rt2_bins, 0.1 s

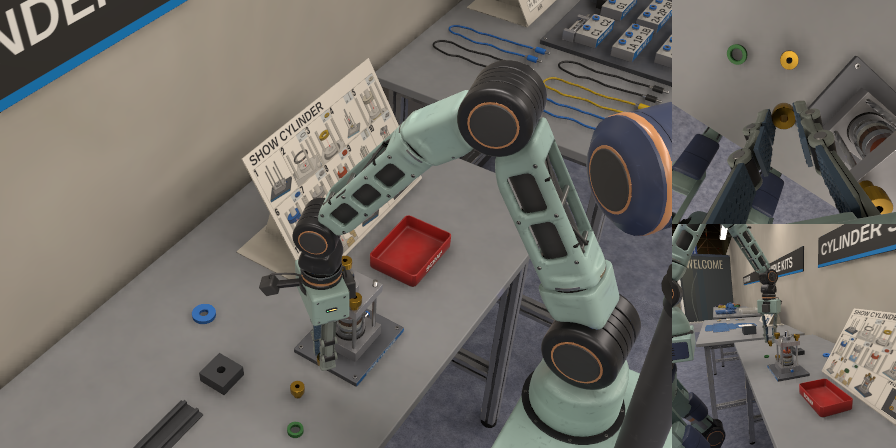R 429 61 125, -1 0 -100, 77 -64 0, 23. Camera -104 858 1289, 40 -62 -67, -85 -53 -1

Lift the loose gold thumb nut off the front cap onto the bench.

0 124 134 115 127 128 89 230
